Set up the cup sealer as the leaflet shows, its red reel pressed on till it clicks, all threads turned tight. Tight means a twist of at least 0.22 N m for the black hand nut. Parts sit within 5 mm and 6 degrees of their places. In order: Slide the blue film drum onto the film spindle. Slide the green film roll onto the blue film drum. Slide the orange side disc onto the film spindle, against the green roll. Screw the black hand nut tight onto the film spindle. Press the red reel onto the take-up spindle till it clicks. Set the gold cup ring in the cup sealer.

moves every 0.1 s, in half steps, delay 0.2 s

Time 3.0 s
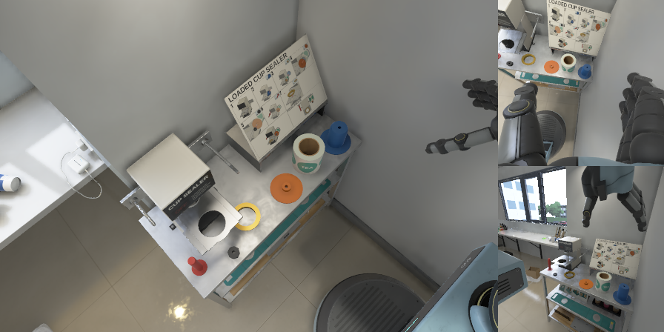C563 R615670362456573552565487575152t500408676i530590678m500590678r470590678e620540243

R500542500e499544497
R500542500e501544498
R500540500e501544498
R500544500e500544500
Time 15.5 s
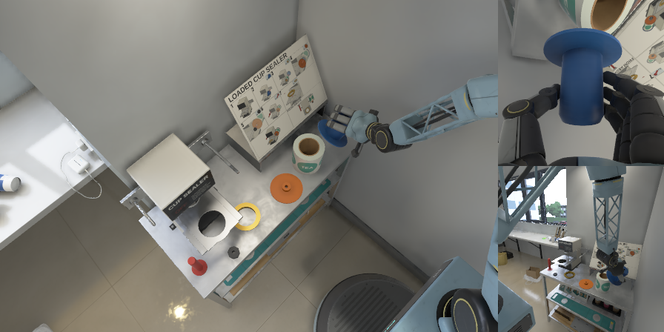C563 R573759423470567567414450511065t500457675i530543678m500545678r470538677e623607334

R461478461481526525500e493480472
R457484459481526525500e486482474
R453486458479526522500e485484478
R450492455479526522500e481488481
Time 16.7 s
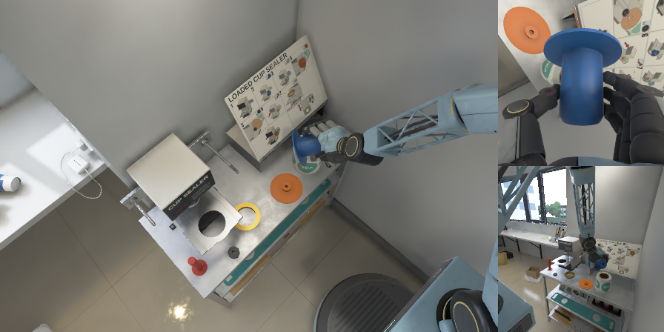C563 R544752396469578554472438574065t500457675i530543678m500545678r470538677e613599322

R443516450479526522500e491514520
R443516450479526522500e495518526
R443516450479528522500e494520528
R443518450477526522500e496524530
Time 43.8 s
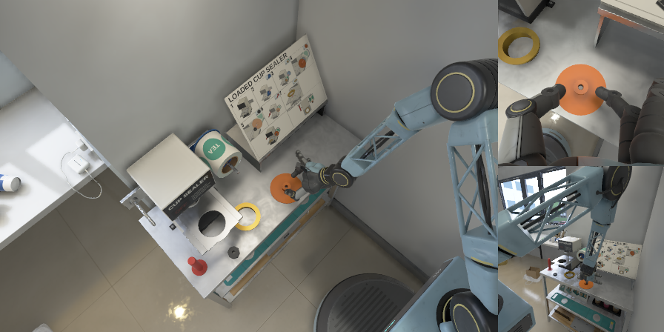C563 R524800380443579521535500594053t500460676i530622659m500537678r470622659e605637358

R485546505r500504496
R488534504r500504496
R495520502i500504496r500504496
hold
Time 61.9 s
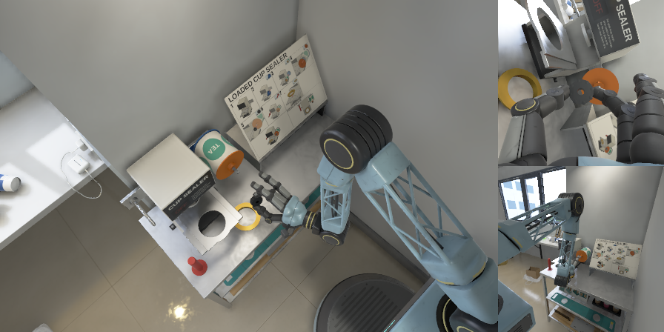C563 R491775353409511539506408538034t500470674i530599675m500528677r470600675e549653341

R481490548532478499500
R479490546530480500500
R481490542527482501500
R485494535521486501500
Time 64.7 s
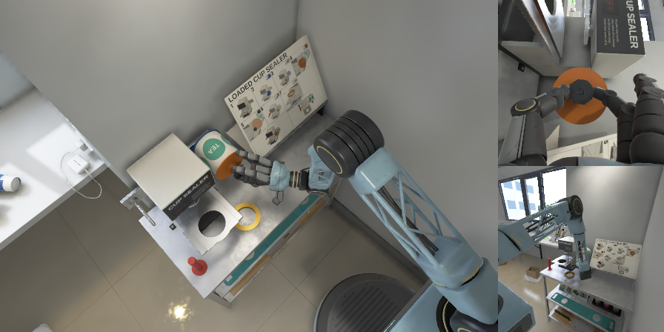C563 R476770377401501514499400499034t500470674i530599675m500528677r470600675e545657340

hold
hold
R499500502502500501500t500523492m500464485
Rt500508498m500487497
Rt500499500m500499500
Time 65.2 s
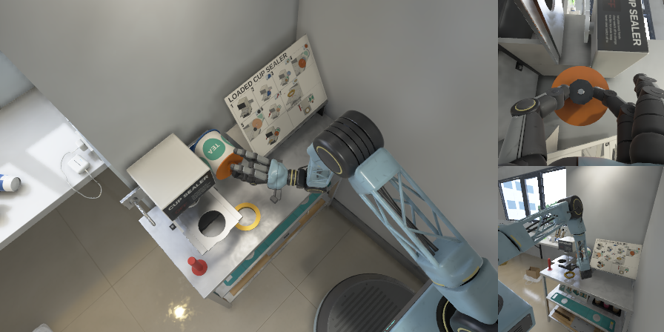C563 R475770379401501514499400500034t500470674i530599675m500527677r470600675e545657341

R499498502501500498500m500500499
Rt500499500m500500499
R497498501503500499500m500500499
Rt500498500m500502500
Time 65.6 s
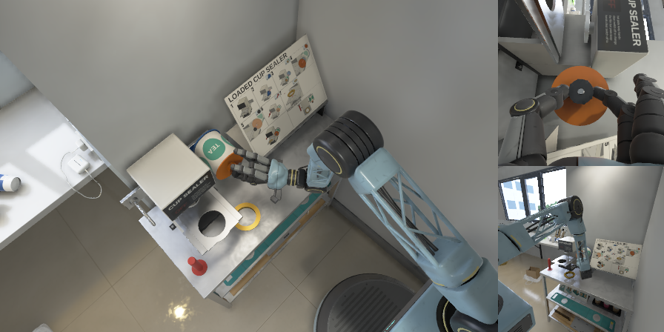C563 R475770379401500513499400499037t500468675i530599675m500529678r470600675e545657341

R502500501t500493500i500508495m500508501r500508495
R511500500t500487500i500514491m500512501r500514491
R522500497t500485501i500519487m500513501r500515490
R534500495t500490501i500515489m500510501r500515489
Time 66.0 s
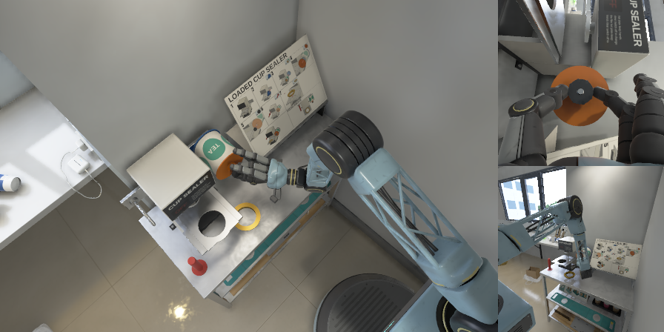C563 R475770379401501513499400498043t500465675i530600674m500532677r470601674e545657340

R538500494497500501500i500512491r500512491
R536500494i500508494r500509493
R529500496497500503500m500501500r500505496
R518500498499500502500r500502498
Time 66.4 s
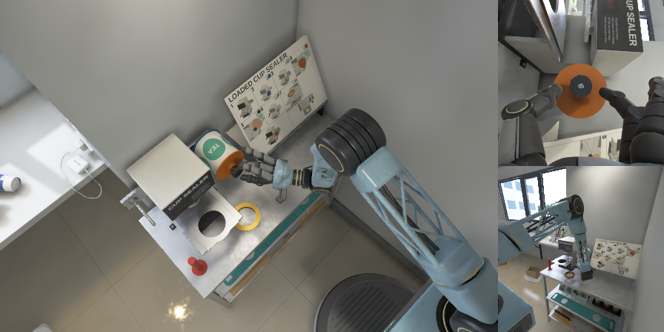C563 R480770378401501514499400498068t500453676i530620661m500545678r470619662e547657342

Ri500501499
Ri500502498
Rr500503498
hold
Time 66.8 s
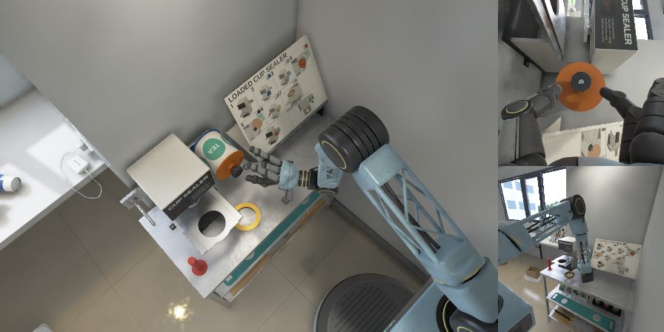C563 R485770378401500514499400499070t500453676i530623659m500546678r470623659e548657343

Rt500497501i500501499m500502501r500501499
Rt500486503i500493505m500513502r500492506
Rt500470504i500481513m500526503r500479515
Rt500461500i500474516m500538500r500470519
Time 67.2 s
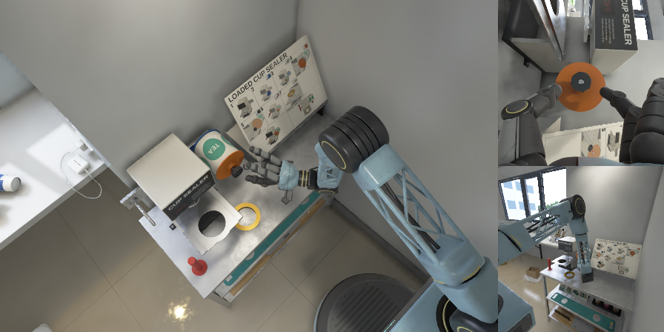C563 R484770378401500514500400499070t500452676i530622659m500546679r470624657e548657343

Rt500470498i500480510m500528498r500474514
Rm500520496r500484508
Rt500489496r500493503
Rt500493498i500499500
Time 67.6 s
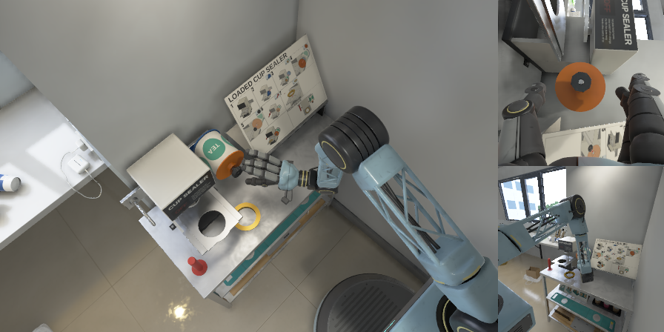C563 R484770378401500514499400499141t500417679i530595678m500581681r470598675e548657343

Rt500495498i500499500
R498498499500504500500t500502500i500495501m500496500r500496501
R497500497500508500500t500507500i500492500m500493500r500492500
R494500492500516500500t500510500i500490500m500490500r500489500
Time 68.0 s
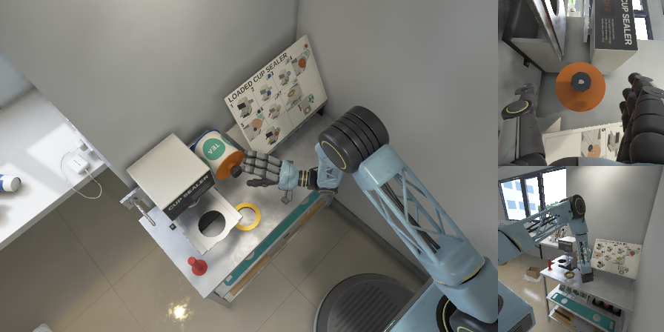C563 R484770378401500514500400499152t500408676i530592678m500590678r470591678e548657343

R493500489500526500500t500511500i500490500m500490500r500489500
R490500486500532500500t500509500i500490500m500489500r500490500
R488500485500536500500t500508500i500490500m500489500r500490500
R488502487500538500500t500506500i500489500m500489500r500489500
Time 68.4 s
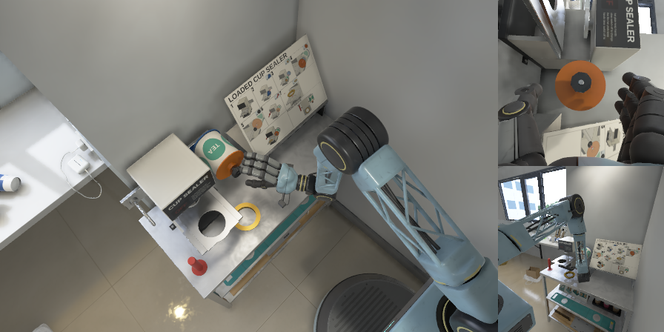C563 R484770377403500524499400499138t500417676i530580679m500579678r470579678e547656341

R487502489498540499500t500506500i500489500m500489500r500489500
R482500490498538499500t500507499i500489500m500489500r500489500
R479500493500538500500t500508499i500489500m500489500r500489500
R477500498500534500500t500508499i500489500m500489500r500489500
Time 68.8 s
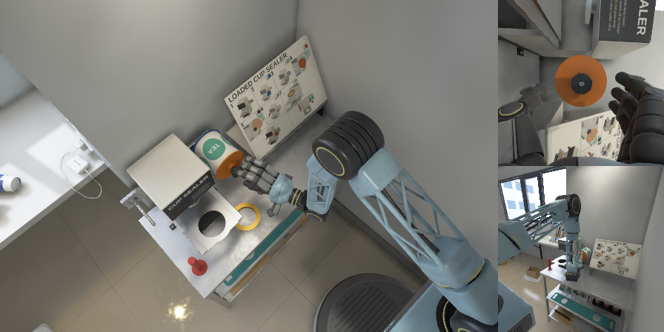C563 R481771375412500548499400500117t500426677i530567679m500566678r470567678e544654337

R477500505500530500500t500509500i500489500m500488500r500488500
R480500510499522502500t500509500i500489500m500488500r500488500
R484500509499514502500t500510500i500489500m500489500r500488500
R488500509500508500500t500511500i500495500m500495500r500495500
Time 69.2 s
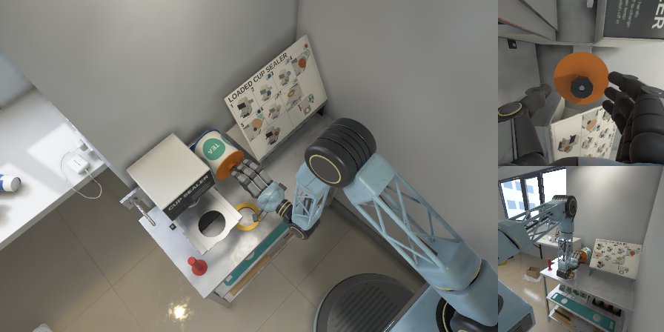C563 R478771375424501565499400500098t500433676i530556678m500554678r470555678e540654333

Rt500511500i500495500m500496500r500495500
Rt500510500i500496500
Rt500510500
Rt500503499i500497499m500497499r500497499
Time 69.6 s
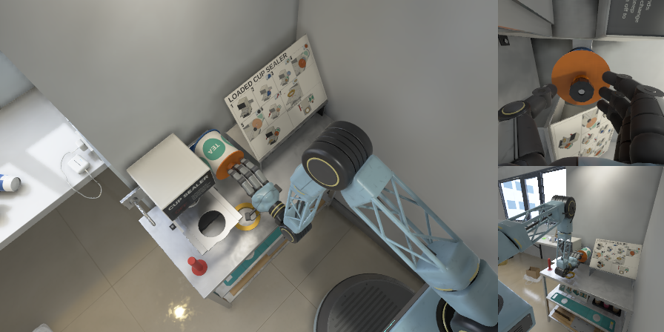C563 R475771377431500572500400500076t500444676i530545678m500544678r470544678e538655333

Rt500514498i500491499m500492499r500492499
R497494497t500502500i500499500m500500499r500500499
R479470486t500504500i500499500m500499500r500499500
R463440474t500498501i500504501m500504501r500504501
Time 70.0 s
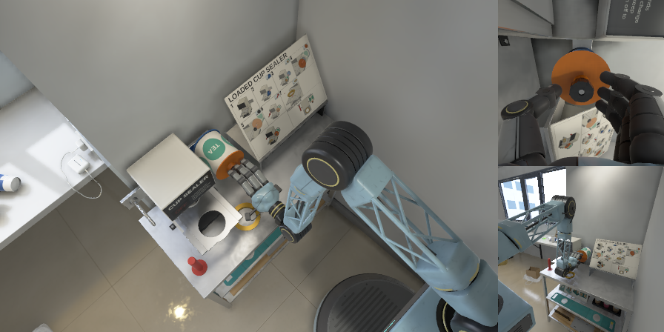C563 R475771377431500572500400500062t500454676i530540678m500540678r470540678e538655333

R468422478i500503500
R489420494500500500500
R521436524t500503500m500501500r500501500
R543460545t500504500
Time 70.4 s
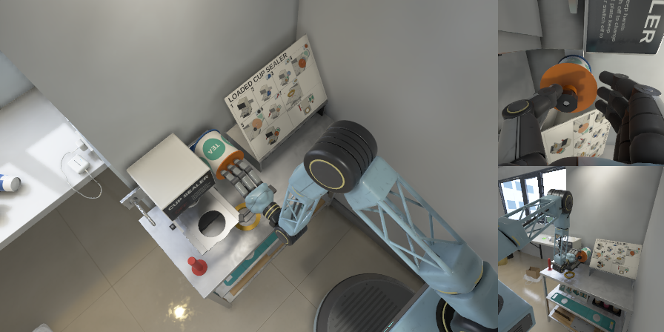C563 R469761372430501572500400500064t500453676i530540678m500541678r470541678e539647328

R555500556
R550538552t500498500
R524568528t500494500
R494576500t500490501
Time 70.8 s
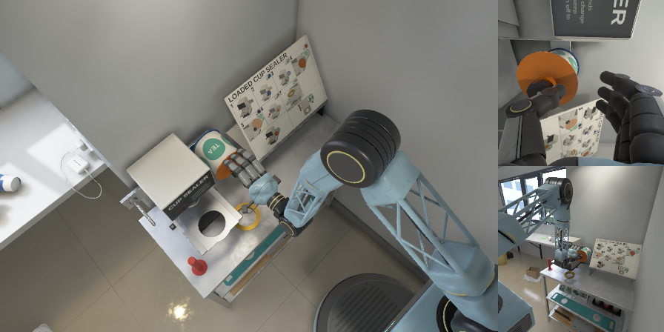C563 R475752378430500572500400501056t500462675i530542678m500542678r470542678e546638328

R463560468t500487502
R439530445t500485502
R435482439t500491501
R457446459t500499500
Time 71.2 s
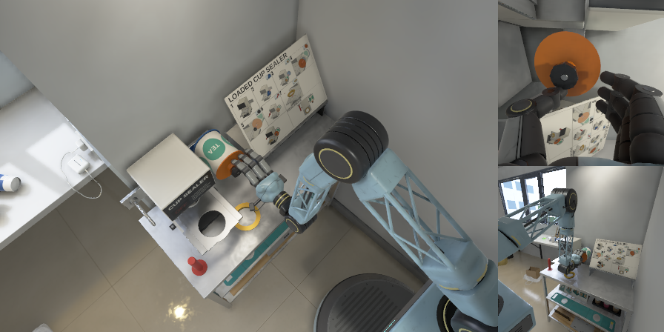C563 R478765382431501573498400500060t500458676i530542678m500542678r470542678e543649333

R497432497t500502500
R524438523t500505500
R544462543t500507499
R558496559t500508499
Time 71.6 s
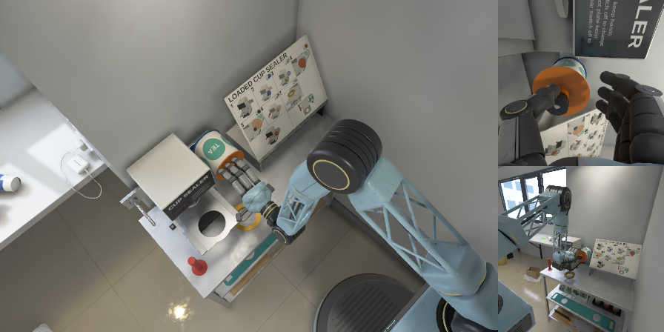C563 R468757372430500572500400500069t500449676i530542678m500542678r470542678e540643326

R551540552
R529570532
R491576495t500493501
R461562467t500490502
